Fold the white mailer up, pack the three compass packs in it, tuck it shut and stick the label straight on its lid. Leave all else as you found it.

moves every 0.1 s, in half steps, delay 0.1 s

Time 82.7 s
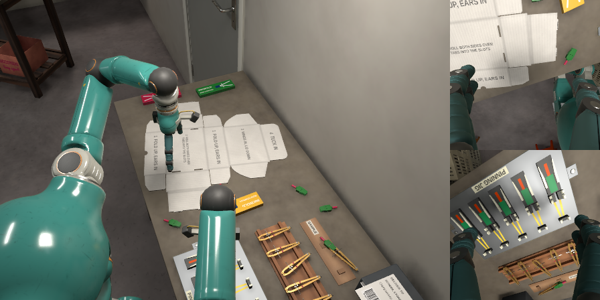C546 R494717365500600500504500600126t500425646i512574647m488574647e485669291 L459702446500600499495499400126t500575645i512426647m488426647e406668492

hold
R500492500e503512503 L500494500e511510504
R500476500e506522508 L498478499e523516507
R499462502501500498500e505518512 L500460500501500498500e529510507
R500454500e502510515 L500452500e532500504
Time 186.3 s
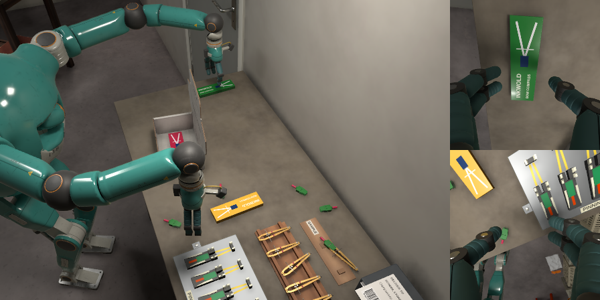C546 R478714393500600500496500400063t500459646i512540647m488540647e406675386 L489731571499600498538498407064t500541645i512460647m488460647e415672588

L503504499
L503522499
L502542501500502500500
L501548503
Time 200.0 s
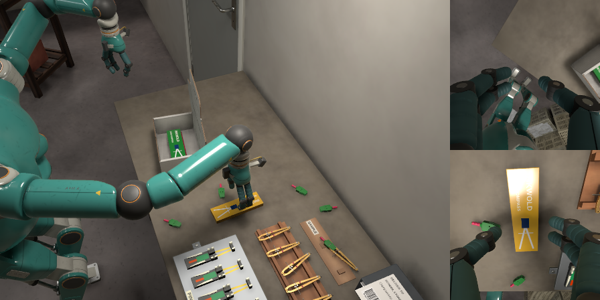C546 R507731424500600500541500409063t500459646i512540647m488540647e445683385 L405698537500600500582500443036t500527645i512474646m488474646e340653575

R500540500
R500546500
R500544500
R500538500
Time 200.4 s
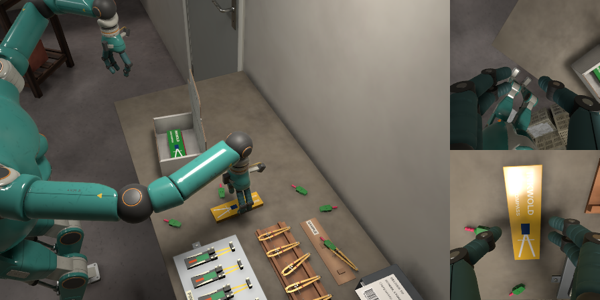C546 R507739424500600500541500409063t500459646i512540647m488540647e444688385 L405698537500600500582500443036t500527645i512474646m488474646e340653575

R500532500
R500518500
hold
hold
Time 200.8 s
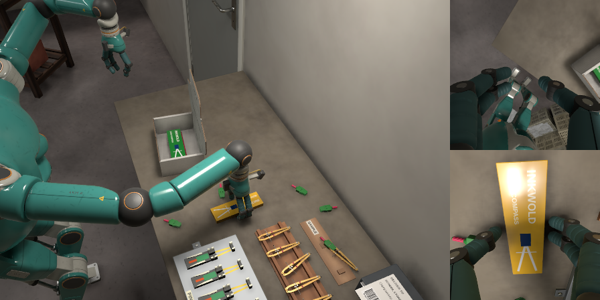C546 R507745424500600500541500409063t500459646i512540647m488540647e444690385 L405698537500600500582500443036t500527645i512474646m488474646e340653575

Rt500504500i500496500m500496500
Rt500512500i500488500m500488500
Rt500512500
Rt500512500i500488500m500488500
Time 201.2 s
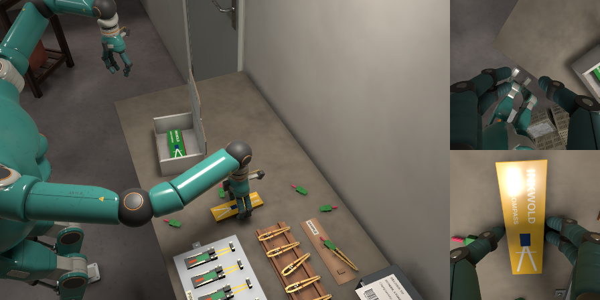C546 R507744424500600500541500409048t500467646i512532647m488532647e444690385 L405698537500600500582500443036t500527645i512474646m488474646e340653575

Rt500502499i500499499m500499499
Rt500508498i500496499m500496499
Rt500513496i500492498m500492498
Rt500514496i500490498m500490498
Rt500515496i500488497m500488497
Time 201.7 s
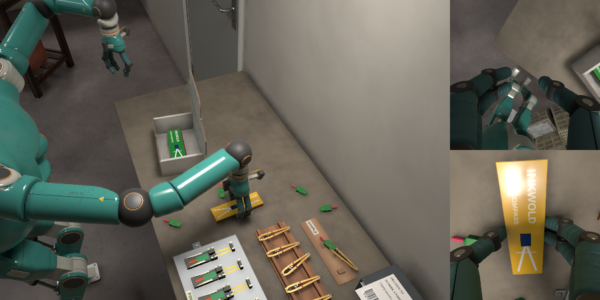C546 R507745424500600500541500409045t500469645i512532647m488532647e444690385 L405698537500600500582500443036t500527645i512474646m488474646e340653575

hold
hold
R500472500i500488498m500488498
R500442500
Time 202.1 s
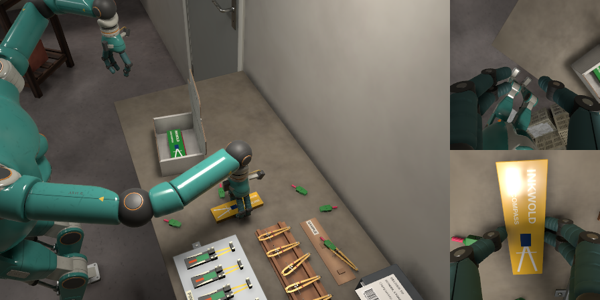C546 R507743424500600500541500409044t500470645i512531646m488531646e444689385 L405698537500600500582500443036t500527645i512474646m488474646e340653575

R502414501e504450501
R498402499500498500500
R480400496500490500500
R458414493500480500500
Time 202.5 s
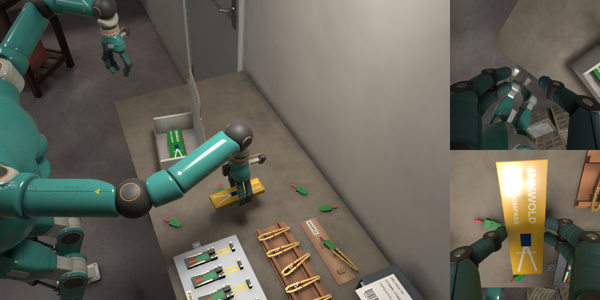C546 R505722424500600500544500410044t500470645i512531646m488531647e445679383 L405698538500600500582500443036t500527645i512474646m488474646e340653575

R432446489500466500500e489482427
R410480486500454500500e486486412
R396500484499448502500e477486407
R392506489501446504500e478488424
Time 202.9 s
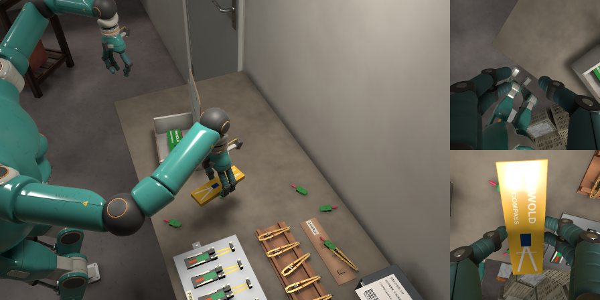C546 R487715422502600500570499429044t500470645i512531646m488531647e441675365 L405698537500600500582500443036t500527645i512474646m488474646e340653575

R400506504501444504500
R411506522499442502500
R424502548499442502500
R437502568501442503500
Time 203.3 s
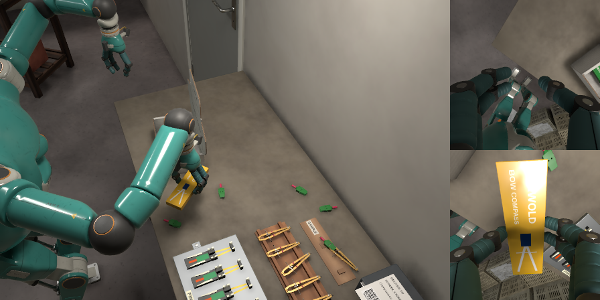C546 R467716427501600500594499465044t500470645i512531646m488531647e439675360 L405698537500600500582500443036t500527645i512474646m488474646e340653575

R448500584501442503500e519496560
R457498596499444502500e518480575
R464498602500448500500
R470502604502456501500
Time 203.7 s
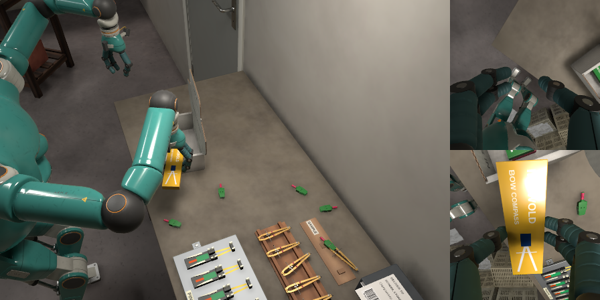C546 R457716450500600500599500511044t500470645i512531646m488531647e443674376 L405698537500600500582500443036t500527645i512474646m488474646e340653575

R476508604502470501500
R484510606500484500500
R488514605500494500500
R490514606
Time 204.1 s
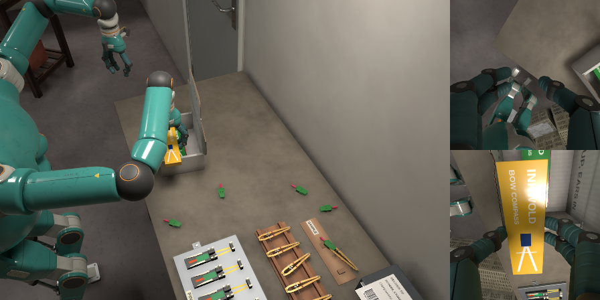C546 R453718474499600500597501523044t500470645i512531646m488531647e444675399 L405698537500600500582500443036t500527645i512474646m488474646e340653574

R492512592e483494589
R493510575
R496504545
hold
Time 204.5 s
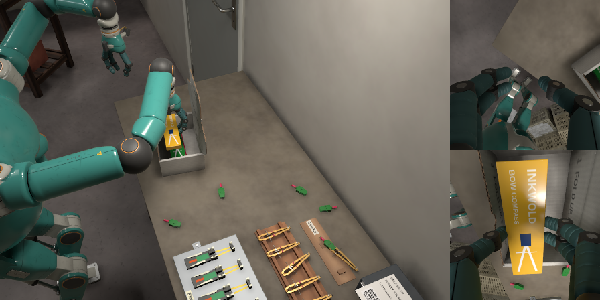C546 R452720487499600500597501522044t500470645i512531646m488531647e441675415 L405698538500600500582500443036t500527645i512474646m488474646e340653575

hold
hold
R506524502
R510548503
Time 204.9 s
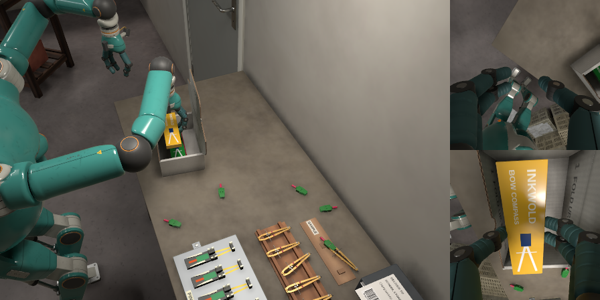C546 R453722487500600500597500522044t500470645i512531646m488531647e441676415 L405698537500600500582500443036t500527645i512474646m488474646e340653575

R510558501
R508556500
R502546501
R500532500
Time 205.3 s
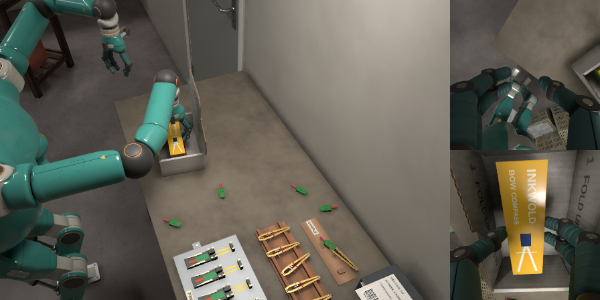C546 R455734487500600500598500522044t500470645i512531646m488531647e441682414 L405698537500600500582500443036t500527645i512474646m488474646e340653575

R500516500
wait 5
R500498500
hold
hold
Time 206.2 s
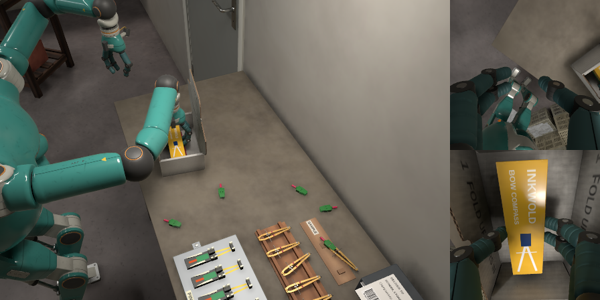C546 R455736487500600500597500522044t500470645i512531646m488531647e441684414 L405698537500600500582500443036t500527645i512474646m488474646e340653575

hold
Rt500507499i500494499m500494499
Rt500499500i500499500m500499500
Rt500499500i500502500m500502500
Rt500498500i500503500m500503500
Rt500497500i500504500m500504500
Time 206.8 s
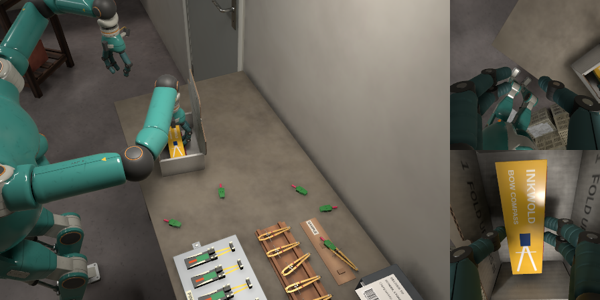C546 R455736487500600500597500522048t500467646i512532647m488532647e441684414 L405698537500600500582500443036t500527645i512474646m488474646e340653575

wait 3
Rt500499500
hold
hold
R496470499 L511498497500494500500
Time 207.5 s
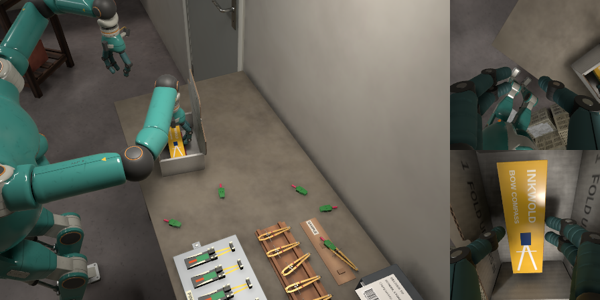C546 R455736487500600500597500522054t500464646i512536647m488535647e441684414 L405698537500600500582500443036t500527645i512474646m488474646e340653575

R492436498500496500500 L526496496501488498500
R491418489500482500500e504452489 L537496495499482497500
R493420475500466500500 L542494494499478497500
R497436461500446500500 L546492493499476496500
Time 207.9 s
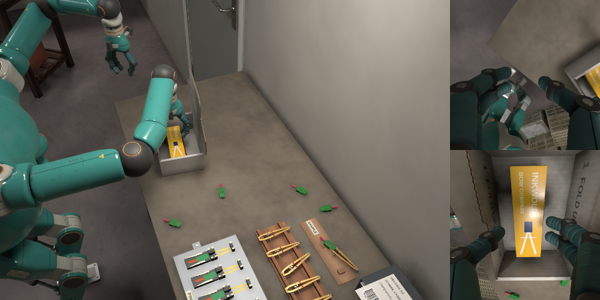C546 R453722486500600500595500532054t500464645i512536647m488535647e441675412 L411697536501600499588499452036t500527645i512474646m488474646e346653573

R502456454500434500500 L547494492501476496500
R501478469500454500500 L531496495501486498500
hold
hold
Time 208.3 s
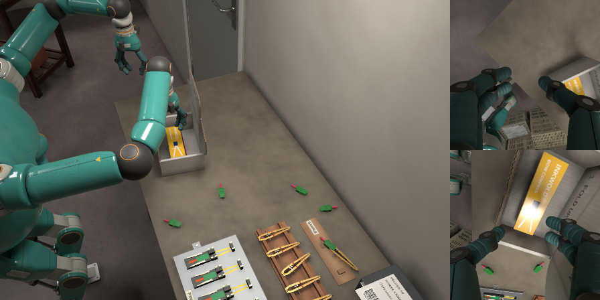C546 R453714478500600501577499564054t500464645i512536647m488535647e443673406 L419696535503600499593497464036t500527645i512474646m488474646e352653571

hold
R501484477500466500500t500504500i500496500m500496500e503474478 L522498496501488498500
R502468454500430500500t500505500i500495500m500495500e506464456 L544494493499478497500
R504464447500420500500t500505500i500495500m500495500e505472451 L552492489499474497500
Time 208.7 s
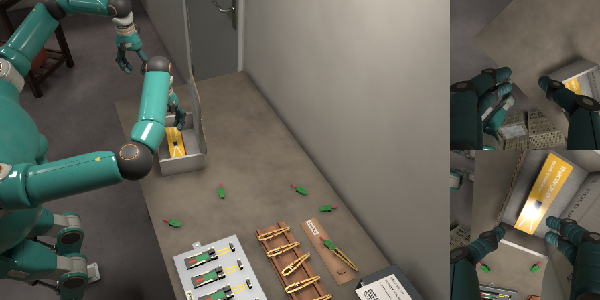C546 R453711475501600501564499577052t500465646i512534647m488534647e443668401 L422696535504600499595496470036t500527645i512474646m488474646e356653569

R505468449499420502500t500505500i500495500m500495500e501470450 L551494491499474496500
R508466454499418502500t500505500i500495500m500495500e499468458 L552492493499474496500
R512470462498418499500t500502500i500499500m500499500e498480466 L552492493499474496500
R516476467498418499500t500506499i500495499m500495499e496476472 L550494493501474496500
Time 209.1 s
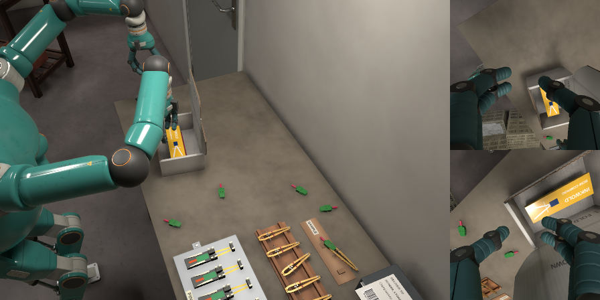C546 R454704464500600500508500600040t500471646i512529647m488528647e443663392 L434694532506600499599494490036t500527645i512474646m488474646e365652564

R521476473499418502500t500502500i500498500m500498500e496474480 L550494493501474496500
R522474476500418500500t500507498i500495499m500495499 L550492493499476496500
R522478476500418500500t500499500i500499500m500499500 L551494491499478496500
R524478476500418500500 L552496489501480498500
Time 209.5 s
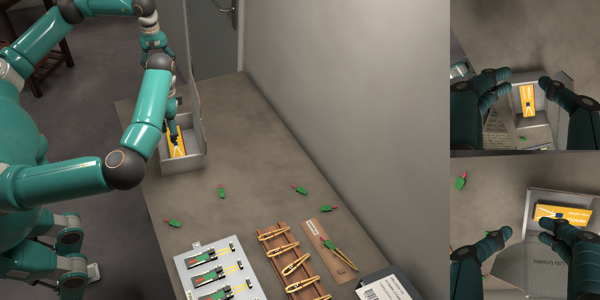C546 R458699458500600500448500585032t500476645i512525646m488525646e443660387 L445692530509600500599491509036t500527645i512474646m488474646e373651558

R526478477500418500500 L550496486501484498500
R527480479498420499500 L549496484501490498500
R533482487499420497500m500501500 L548498481501494498500
R551484504500418494500 L546500481
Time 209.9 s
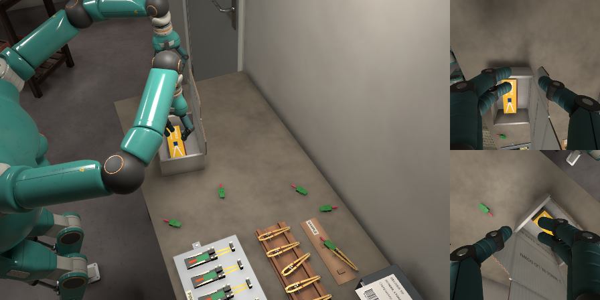C546 R464694453500600500408501539034t500473645i512525646m488525646e443660386 L456691527509600501598491519036t500527645i512474646m488474646e382651548

R566488517499420489500 L541500482
R568492523500432485500 L534500485
R559494525500448487500 L526500489
R534496517499470491500 L514500494
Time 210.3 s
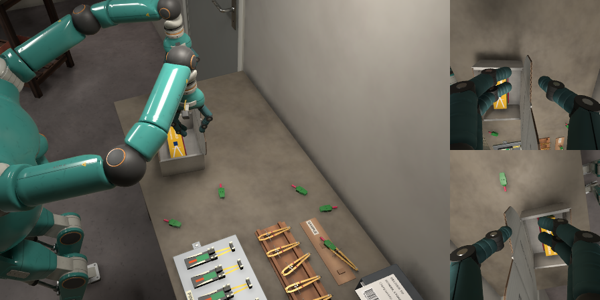C546 R478692456508600502401508486035t500473645i512525646m488526646e442659394 L465691523509600501598491520036t500527645i512474646m488474646e389652540

Re489458496 Le503502497
hold
hold
hold
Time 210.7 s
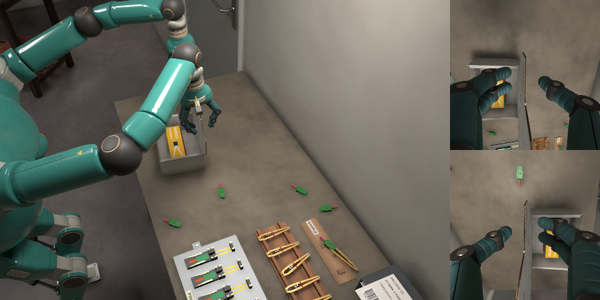C546 R481691458510599502403511477035t500473645i512525646m488526646e441654394 L466691522510600502598490520036t500527645i512474646m488474646e389652539

hold
hold
R503510505501500503500t500504500i500496500m500496500 L502510494497500501500t500496500i500504500m500504500
R504524508501498504500 L507524490497500503500
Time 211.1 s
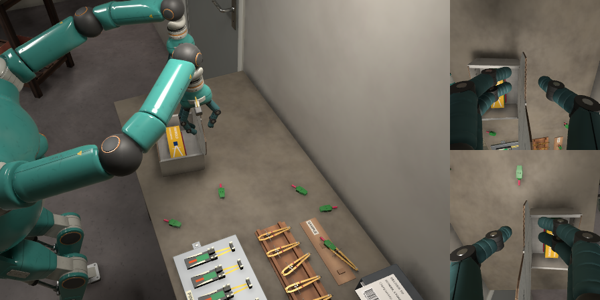C546 R481691458510599502403510478035t500473645i512525646m488526646e441654394 L466691522510600501598490520036t500527645i512474646m488474646e389653539

R506536508501498504500t500504500m500496500 L509534490499500504500t500496500m500504500
R506538508499500504500t500504500i500496500m500496500 L509536492499500504500t500496500i500504500m500504500
R501534504499500502500t500504500i500496500m500496500 L504534495t500496500i500504500m500504500
R499528502t500504500i500496500m500496500 L500528500t500496500m500504500
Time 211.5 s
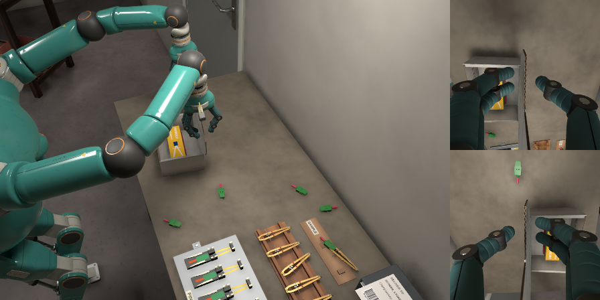C546 R482699460507600502403507477025t500478645i512521646m488521646e442659396 L467699520507600500598493520026t500522645i512479646m488479646e392656538

R500514500t500504500i500496500m500496500 L499516502t500496500i500504500m500504500
Rt500504500i500496500m500496500 L500506500t500496500i500504500m500504500
R500502500t500504500i500496500m500496500 Lt500496500m500504500
Rt500504500i500496500m500496500 Lt500496500i500504500m500504500
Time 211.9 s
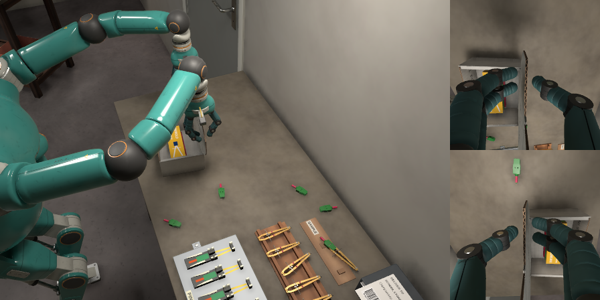C546 R482702460507600502403507477016t500483645i512516646m488517646e442660395 L467702520507600500598493520016t500517645i512483646m488483646e391657538

Rt500504500i500496500m500496500 Lt500496500i500504500m500504500
Rt500504500i500496500m500496500 Lt500496500m500504500
Rt500504500i500496500m500496500 Lt500496500i500504500m500504500
Rt500504500i500496500m500496500 Lt500496500i500504500m500504500
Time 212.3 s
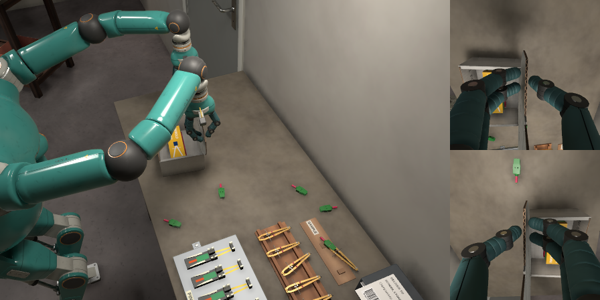C546 R482702460507600502403507477006t500489645i512511646m488512646e442660395 L467702520507600500598493520007t500512645i512487646m488488646e391657538

Rt500504500i500496500m500496500 Lt500496500i500504500m500504500
Rt500504500i500496500m500496500 Lt500496500i500504500m500504500
Rt500499500i500501500m500496500 Lt500501500i500504500m500504500
Rt500502499i500498499m500499499 Li500504500m500499500
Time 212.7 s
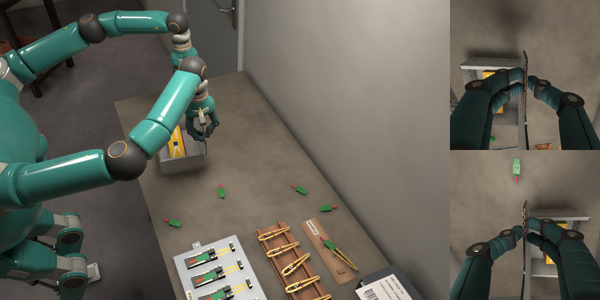C546 R482702460507600502403507477001t500491646i512509647m488509647e442660395 L467702520507600500598493520001t500509646i512491647m488491647e391657538

R500500500t500507497i500495498m500495498 Lt500496498i500501499m500502499
Rt500513494i500491496m500493496 Lt500490496i500503498m500505498
Ri500491496m500492496 Lt500485494i500507497m500509496
Rt500512494i500490496m500491496 Li500508496m500510496
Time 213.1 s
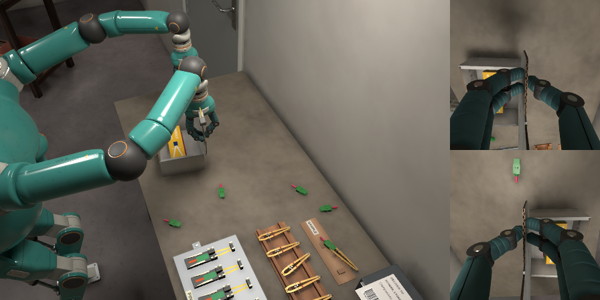C546 R482702460507600502403507477000t500492645i512508646m488508646e442660395 L467702520507600500598493520000t500507645i512492646m488492646e391657538

Li500509496
R498500499500504500500 L498500499500498500500t500489495
R488500498501524503500 L489500496499478502500
R478500495503546503500 L479500493497456501500
R471500497505556497500e501494475 L474502490497446495500e475486532
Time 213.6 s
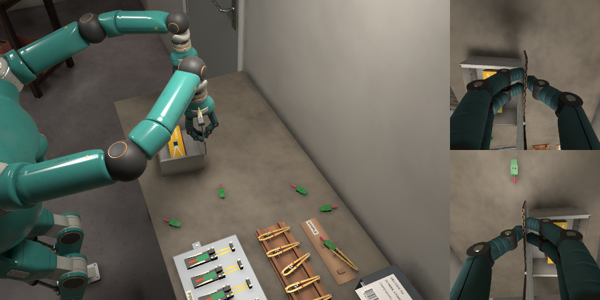C546 R480702460506600502401506489000t500492645i512507646m488508646e443660393 L466702520506600500595494531000t500507645i512492646m488492646e390657540

R469502499507560492500e501488471 L472502489497442489500e467482540
R470504501509560492500i500493497m500490496 L475502486495440488500
R474504504509558492500 L478504483495440490500i500506497m500512495
R477504507510558495500 L485504483494442492500
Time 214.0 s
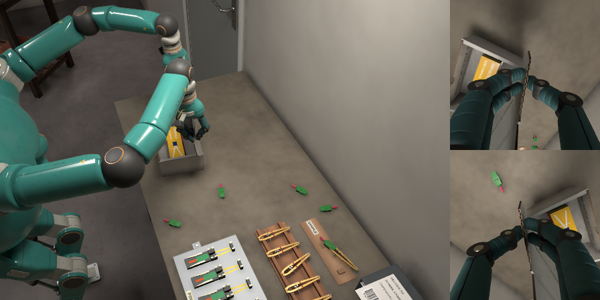C546 R474703459513599503407511534000t500492645i512506646m488509646e442658388 L460703518512599502572490569000t500508645i512493646m488491647e384654548

R478504510511558497500 L487504481492442493500
R481504513511558499500 L489504482492442493500
R483504514511560499500e499496504 L493504481492442493500
R486504517511558499500e498492508 L495502482491442495500
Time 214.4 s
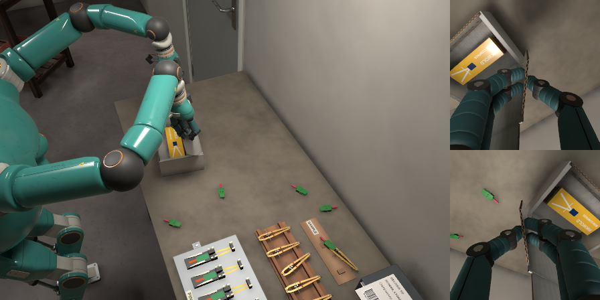C546 R470703461517599504431509572000t500492645i512506646m488508646e442658387 L456703514516599503534492594000t500508645i512493646m488492647e381653550

R488502517510554501500 L498502480490444497500
R490502518508540500500 L500502481492460498500
R490504518505522497500 L500502479495478494500
R490504518504508495500 L500504479500492494500
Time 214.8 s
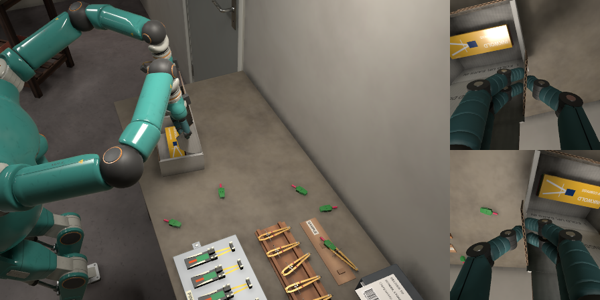C546 R468703464519598504460504592000t500492645i512507646m488507646e442657389 L455704511518598503500497600000t500508645i512492646m488493646e382652550

R488506517503502490500 L498506480501498490500i500509497m500508496
R479514508505498477500i500491496m500494497 L486514483505500478500e477490520
R469524499509498465500m500496498 L472522489509502465500i500510496m500504497
R464532493511498459500 L467530492511502457500
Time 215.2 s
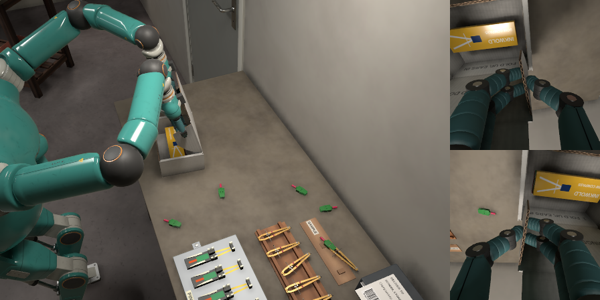C546 R464705465532595507463506593000t500491645i512508646m488504645e442657386 L453705508530595507496494600000t500509645i512491646m488496645e376651554

R465536491509498457500 L467536492509502457500
R469540492510498455500 L469538492510502455500
R473538494511498459500 L475536492511504459500
R484524497506498475500 L486524491506504475500
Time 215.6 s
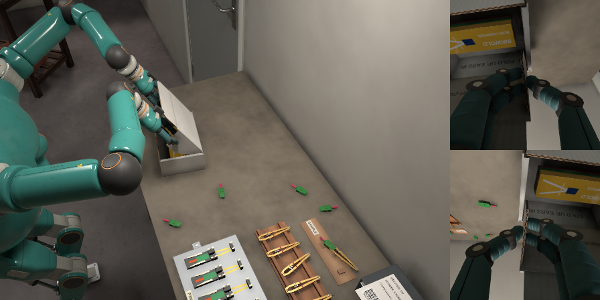C546 R457712463560579513466511593000t500491645i512508646m488505645e442660384 L446713508559580513493489599000t500508645i512491646m488495645e369654562

R495510503 L497508495501502490500
hold
R501502503500498500500
hold
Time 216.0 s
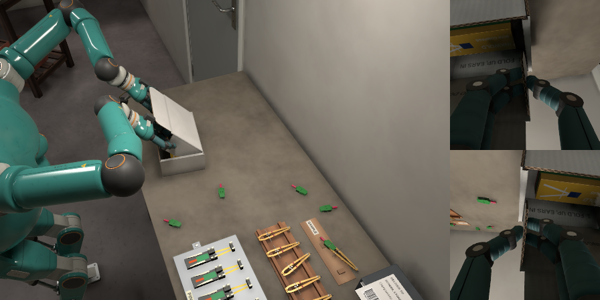C546 R456714463566574515467511594000t500491645i512508646m488505645e443661385 L444715507565575513492489599000t500509645i512491646m488495645e368656563

Rt500510496i500493497m500497499
R499500504t500503499i500497499m500499500
Rt500499500i500501500m500501500
Rt500498500i500502500m500502500
Rt500497500i500504500m500504500
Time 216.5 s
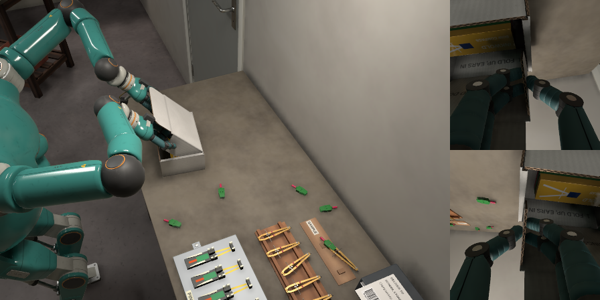C546 R456714463566574515466511593002t500489646i512509646m488506646e443661385 L444715507565575513492489599000t500508645i512491646m488495645e368656563

Rt500497499i500505500m500505500 Lt500487494m500504499
R502500501t500488499i500512500m500514500
Rt500478499i500519501m500521501
Rt500475498i500518500m500521501
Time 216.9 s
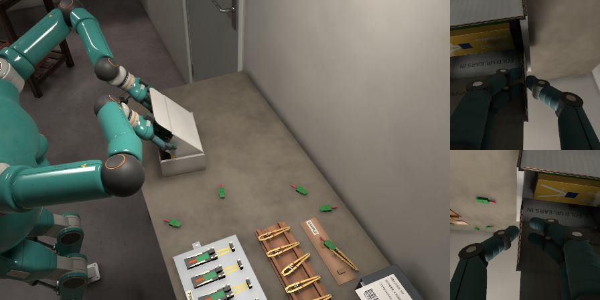C546 R456714463566574515466511593024t500477645i512519646m488518646e443661385 L444714507565575513493489599000t500508645i512491646m488494646e368656563

Rt500487500i500513500
Rt500498500
hold
hold
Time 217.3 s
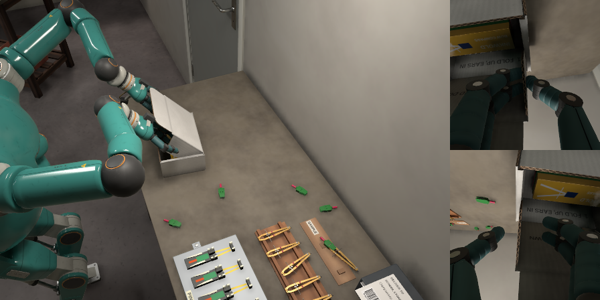C546 R456714463566574515466511593050t500465645i512532647m488532647e443661385 L445714507565575513493489599000t500508645i512491646m488494646e369656563

R498498499
R494494498
R489486496
R480476496e496480501
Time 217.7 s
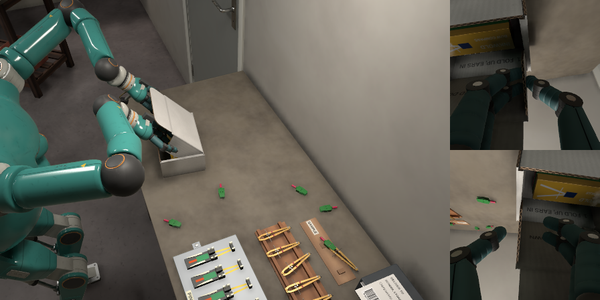C546 R455712463566574515466511593049t500466645i512532646m488532647e442660385 L445714507565575513493489599000t500508645i512491646m488494646e369656563

R473470494e492474504
R471468487
R476480457503504503500
R487486429508512507500
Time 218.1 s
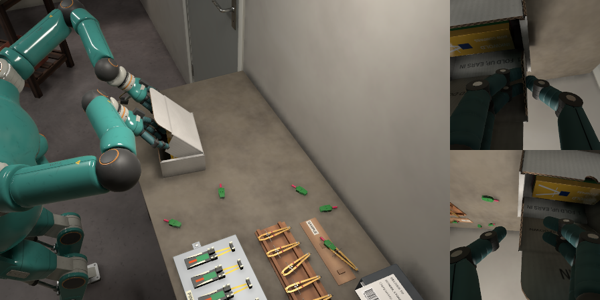C546 R449706458566574515467510594049t500466645i512532646m488532647e441655381 L445714507565575513493489599000t500507645i512491646m488493646e369656563

R506490420521530515500 Li500511495m500506497
R524484430533548523500
R533476454538558525500e481498440
R536468480539562523500e487492473
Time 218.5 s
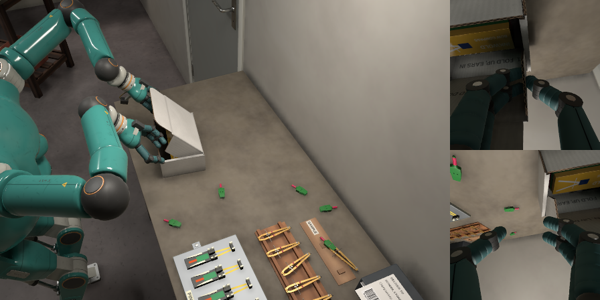C546 R452703443559580513498485599049t500466645i512532646m488532647e437655364 L445714507565575513493488599000t500508645i512491646m488494646e369656563

R534460504535564522500e497486501
R534456519534564519500
R533454527534564519500
R535454530536564520500
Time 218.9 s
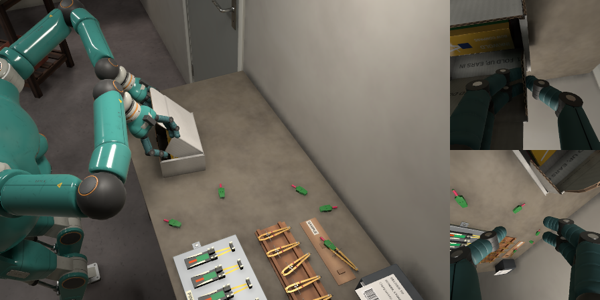C546 R460692447550586508553462575049t500466645i512532646m488532647e437653367 L445714507565575513493489599000t500507645i512491646m488494646e369656563

R533454534534564517500
R528456544533560516500
R514468567525548514500
R500478588517536512500e505486592
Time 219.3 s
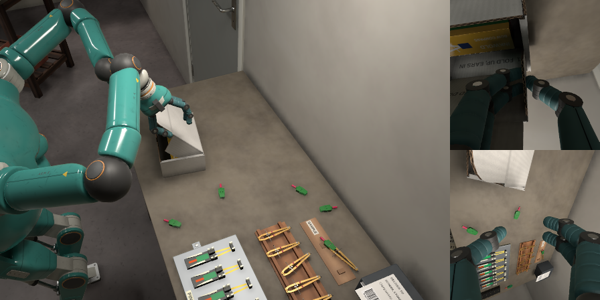C546 R465684459542590509582458538049t500466645i512532646m488532647e439651379 L445714507565575513493488599000t500508645i512491646m488494646e369656563

R488488599510522507500e499484598
R483494600505514504500e492488598
R482498599503510503500e487494596
R482498599505508504500e480494598
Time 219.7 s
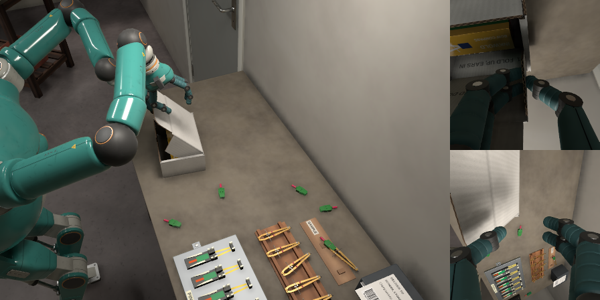C546 R462683479539592508588460527049t500466645i512532646m488532647e438648402 L445714507565575513493488599000t500507645i512491646m488494646e369656563

R480498598505508506500
R475502593503508505500
R469514572501506504500
R467526546500502506500
